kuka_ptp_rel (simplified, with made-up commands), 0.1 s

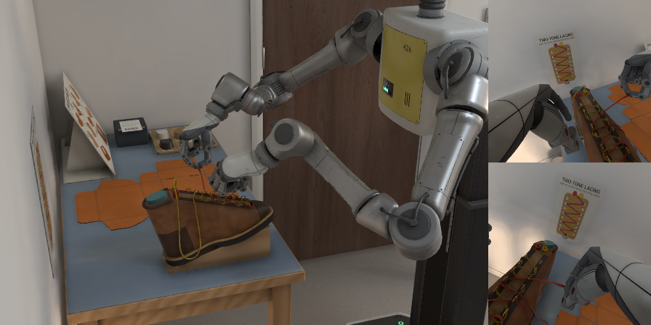R joints 38 40 -45 116 27 -76 71, 651 -112 223, 5 29 -96, 100 -1 5, 0, tips 18 43 123, 19 57 124, 7 48 70, -11 46 63. L joints 32 35 -43 123 19 -74 74, 617 72 236, 12 -42 -90, -99 0 -13, 4, tips 17 -36 122, 19 -65 124, 7 -47 80, -11 -44 72. Torso joints 831. Base. Camera 941 1406 935, -24 -88 -41, -96 27 -2

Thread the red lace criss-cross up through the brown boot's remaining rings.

R: PTP_REL {A1 0.51, A2 2.43, A3 1.66, A4 1.16, A5 2.87, A6 -0.87, A7 -1.38}
R: SET_thumb({thumb_x -0.1, thumb_y 1.5, thumb_z -0.1})
R: SET_index({index_x 0.1, index_y -1.4, index_z -0.3})
R: SET_middle({middle_x 0.0, middle_y -0.1, middle_z -1.2})
R: SET_ring({ring_x 0.0, ring_y 0.0, ring_z -1.1})
L: GRIP(4.0)
